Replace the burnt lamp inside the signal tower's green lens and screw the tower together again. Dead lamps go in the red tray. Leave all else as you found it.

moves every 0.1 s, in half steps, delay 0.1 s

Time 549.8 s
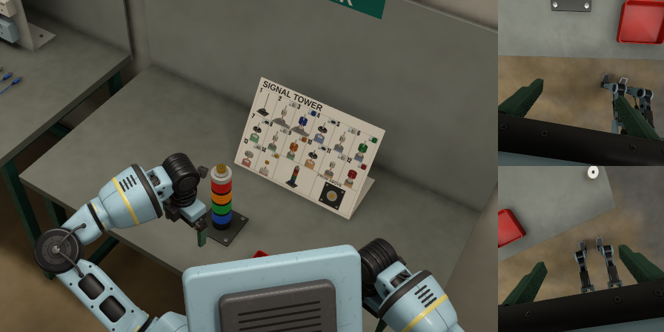C549 R573811417500600501571500429110e613772352 L473818478500600501572501430110e411780436

hold
R500496500 L500496500
R500484500e505510510 L500486500e498494502
R498470498e507508515 L500472500e496482504
R500460500502500500500e505496514 L500460500e496470504
R500450500e499484510 L500450498500500500500e498464502
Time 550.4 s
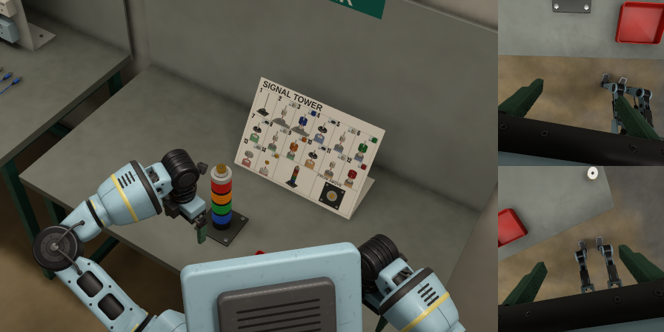C549 R573805416500600501571501430110e614772354 L473813478500600501572501430110e411776437

R498448498500500498500e493480511 L500448498502500498500e498462500
R498452498e492476507 L498452500e496462500
R498454500e494470502 L498454500e498460502
R500454500502500500500e494468500 L500456500e498458502
R500454500e492468499 L500456498e498456500
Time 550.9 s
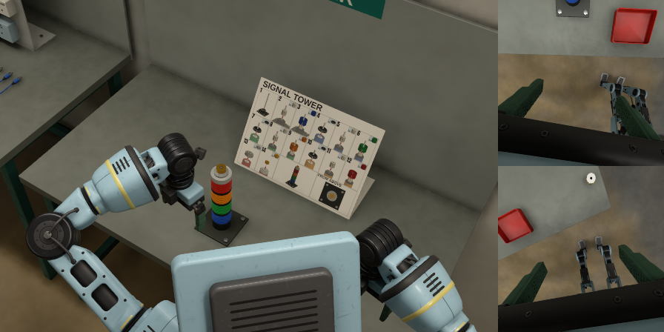C549 R572791416501600502571501430110e612765356 L472799478501600502572501430110e410766437

R500456498e490468499 L500456498e498458500
R498460500e490468499 L498460500e496460500
R498458500e488466497 L498460500e496456498
R500460500e488466495 L500460500502500500500e496452496
R500462498e486468495 L500460500e496452496
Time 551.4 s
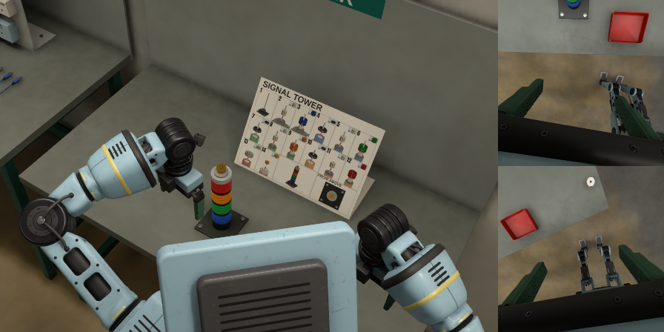C549 R572779416501600502571501430110e609756355 L472787478501600502572501430110e409753437

R500460500e482470495 L500460500e498448496
R500464502e480474496 L500464500e500446496
R502476502e477480494 L502472502498500500500e502446496
R502490504498500502500e480492496 Le504454498
R504502506e488506501 L504500504498500502500e506476502
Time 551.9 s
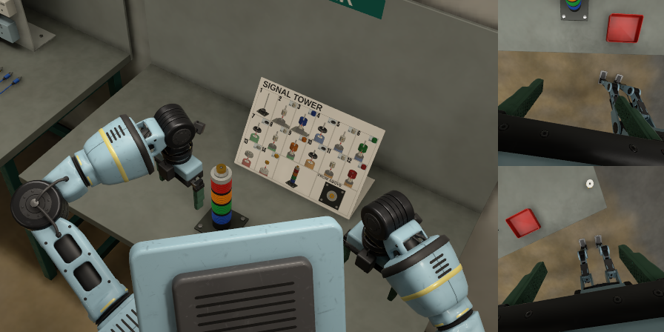C549 R572771416500600502571501430110e604749353 L473779478501600502572501430110e409740436

R504512504e496516506
hold
R500502498498500500500 L498502498
hold
hold
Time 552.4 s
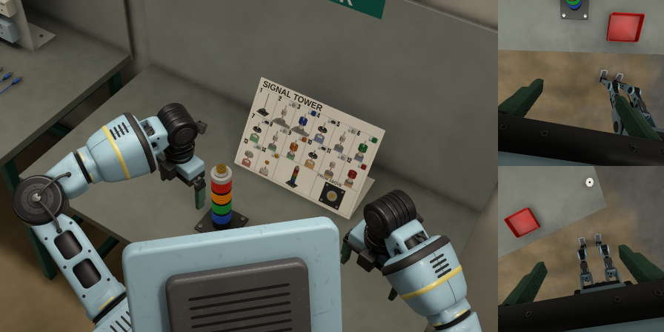C549 R573773417500600500571500429110e603752354 L473780478499600501572501430110e410739436

B500501500
B501504500
B501507500
B501509501
L498500502 B501511501
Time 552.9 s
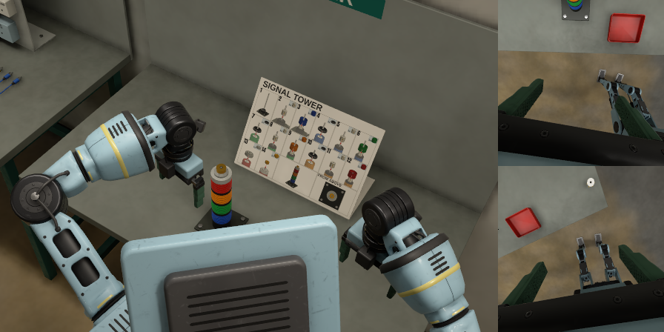C549 R571772419500600500571500430110e602751356 L471780480499600501572501430110e408739438

B502514501
B503517501
B503519501
B503521501
R498498500 B503524501
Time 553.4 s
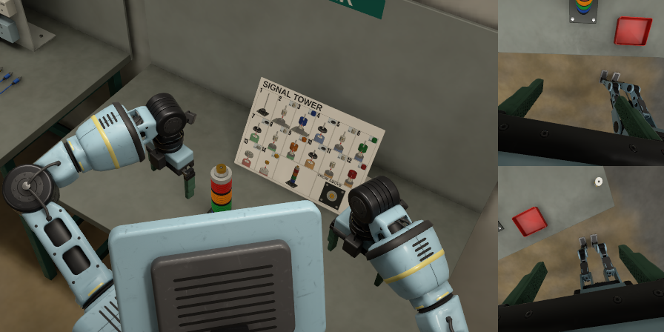C549 R565772427500600500571500430110e596751364 L465780488499600501572501431110e402739445

B503526502
B504528502
B504530502
B504531501
B505533501
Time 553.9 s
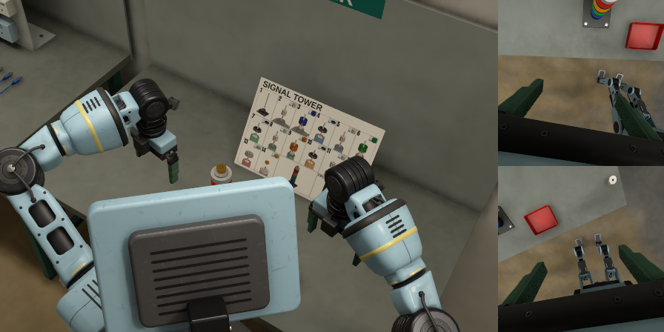C549 R555772439500600500572500430110e586751377 L454780500499600501572501431110e392739457

B505534502
B505536503
B505537502
B505538502
B505538502
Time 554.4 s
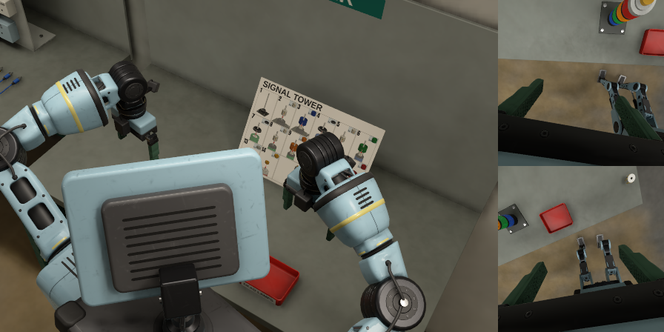C549 R542772455500600500572500431110e573751393 L441780515499600501573501432110e379739472

B505539502
B506540502
B506540503
B506540503
B505541502
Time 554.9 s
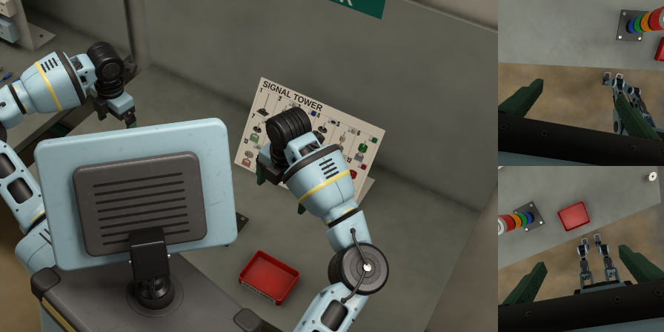C549 R528772473500600500573500432110e560751411 L426780532499600501574501432110e364739488

B505540502
B505540502
B506539502
B506538502
B505537502
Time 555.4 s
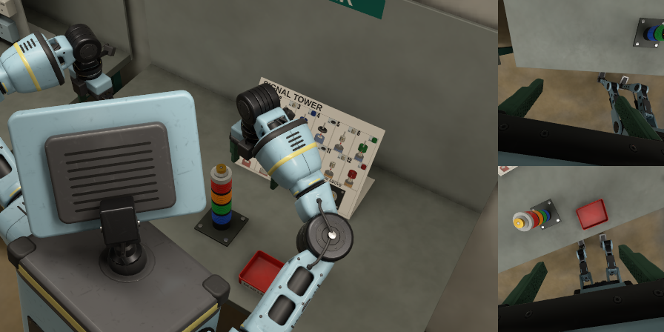C549 R513772490500600500573500432110e546751428 L411780548500600501574501433110e350739504

B505537502
B505535502
B504534502
B504532502
B504530502
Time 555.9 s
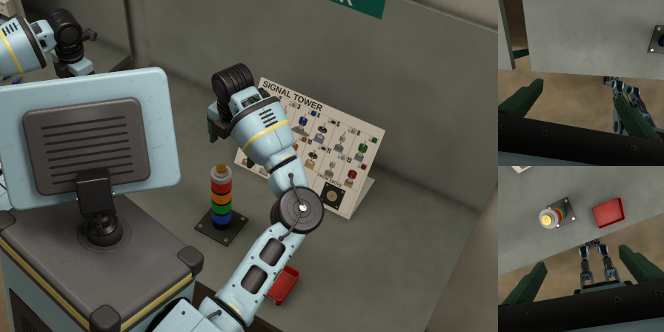C549 R500772505500600500574500433110e533751444 L398780562500600501574501433110e337739518

B504529502
B504527502
B504525501
B503522501
B503520501
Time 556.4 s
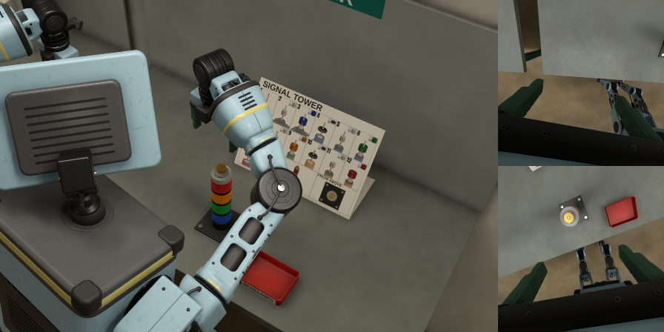C549 R490772516500600500574500433110e524751455 L388780573500600501575501434110e327739528

B502518501
B502516501
B502513501
B502510501
B501507500
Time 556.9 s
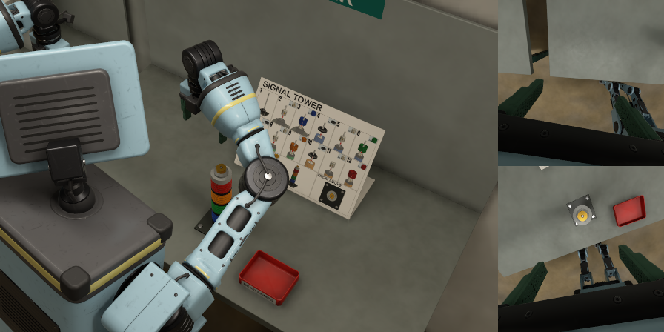C549 R485772523500600500575500433110e519751462 L382780579500600501575501434110e322739534

B500505500
hold
hold
hold
hold
